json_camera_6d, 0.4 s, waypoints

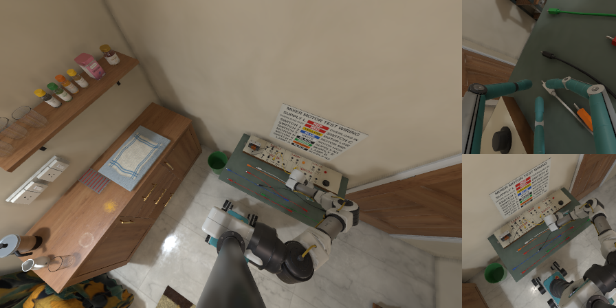R 654 328 1145, 71 62 34, -49 8 87, 26, tips 0 -19 199, 16 10 199, -16 10 199. Base. Camera 1991, -1 -42 -91
{"arm": {"position": [0.654, 0.328, 1.145], "rotation": [-0.507, 0.784, -0.359, -0.489, 0.081, 0.869], "gripper": 0.026, "thumb": [0.000, -0.019, 0.199], "index": [0.016, 0.010, 0.199], "middle": [-0.016, 0.010, 0.199]}, "base": [0.000, 0.000, 0.000]}

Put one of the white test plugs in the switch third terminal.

{"arm": {"position": [0.662, 0.345, 1.170], "rotation": [-0.493, 0.790, -0.364, -0.497, 0.088, 0.863], "gripper": 0.025, "thumb": [0.000, -0.019, 0.199], "index": [0.016, 0.010, 0.199], "middle": [-0.016, 0.010, 0.199]}, "base": [0.000, 0.000, 0.000]}
